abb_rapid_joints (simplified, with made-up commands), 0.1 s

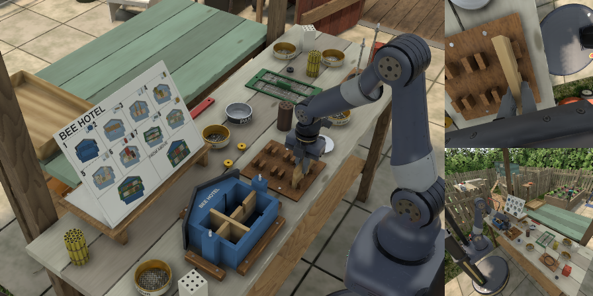R joints 14 28 107 0 45 78, 409 -86 66, 0 1 -100, -100 5 0, 11. Torso joints 509. Base. Camera 36 963 1139, 39 -62 -67, -85 -53 0
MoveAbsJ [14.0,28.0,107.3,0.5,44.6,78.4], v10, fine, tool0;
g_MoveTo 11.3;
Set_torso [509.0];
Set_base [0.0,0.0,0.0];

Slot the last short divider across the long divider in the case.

MoveAbsJ [13.9,27.3,107.2,0.5,45.5,78.5], v30, fine, tool0;
g_MoveTo 6.2;
